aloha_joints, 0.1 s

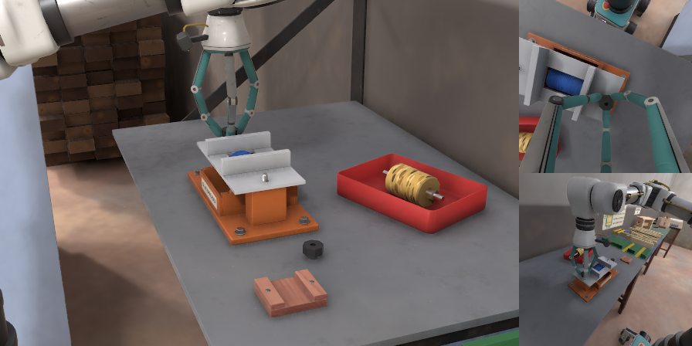R joints 111 9 -95 112 101 -83 14, 461 137 894, 0 0 -100, 4 100 0, 22, tips 0 -15 198, 14 10 199, -17 11 199. Torso joints 251. Camera 270 -1012 1297, 19 90 -38, 98 -21 -2
[1.929, 0.154, -1.649, 1.954, 1.761, -1.446, 0.249, 0.13, 0.000, -0.015, 0.198, 0.014, 0.010, 0.199, -0.017, 0.011, 0.199, 0.251]

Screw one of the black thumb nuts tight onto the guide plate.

[1.973, 0.144, -1.690, 1.953, 1.789, -1.400, 0.942, 0.04, 0.000, -0.003, 0.195, -0.008, 0.001, 0.191, 0.005, -0.001, 0.190, 0.251]
